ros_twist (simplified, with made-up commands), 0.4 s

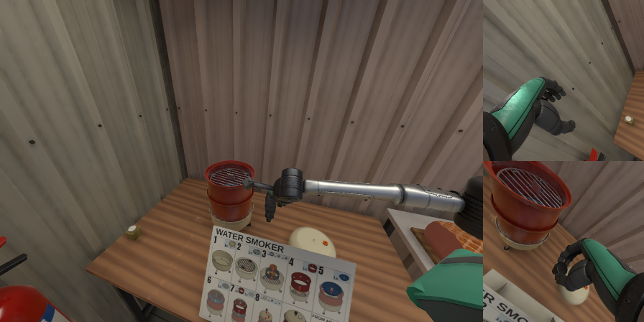R 441 -289 274, 3 7 -100, 87 -50 -1, 22, tips 15 28 124, 24 64 126, 6 65 125, -10 43 56, -22 42 51. L 560 319 613, 37 8 -92, -91 -15 -38, 58, tips 15 -10 124, 21 -83 125, 4 -83 126, -13 -84 122, -27 -86 109. Base. Head -23 26. Camera 102 -35 691, 81 -35 -47, -38 -92 1

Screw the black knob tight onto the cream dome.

right_twist: {linear: {x: -0.040, y: -0.201, z: -0.100}, angular: {x: -0.02, y: 0.01, z: 0.17}}
right_gripper: {position: 0.007}
right_thumb: {thumb_x: 0.001, thumb_y: 0.016, thumb_z: -0.008}
right_index: {index_x: 0.000, index_y: -0.007, index_z: -0.002}
right_middle: {middle_x: 0.000, middle_y: -0.006, middle_z: -0.003}
right_ring: {ring_x: 0.000, ring_y: 0.000, ring_z: 0.000}
right_little: {little_x: 0.000, little_y: 0.000, little_z: 0.000}
left_twist: {linear: {x: 0.000, y: 0.000, z: 0.000}, angular: {x: 0.00, y: 0.00, z: 0.00}}
left_gripper: {position: 0.058}
left_thumb: {thumb_x: 0.000, thumb_y: 0.000, thumb_z: 0.000}
left_index: {index_x: 0.000, index_y: 0.000, index_z: 0.000}
left_middle: {middle_x: 0.000, middle_y: 0.000, middle_z: 0.000}
left_ring: {ring_x: 0.000, ring_y: 0.000, ring_z: 0.000}
left_little: {little_x: 0.000, little_y: 0.000, little_z: 0.000}
cmd_vel: {linear: {x: 0.000, y: 0.000}, angular: {z: 0.000}}
head: {pan: 0.00, tilt: 0.00}
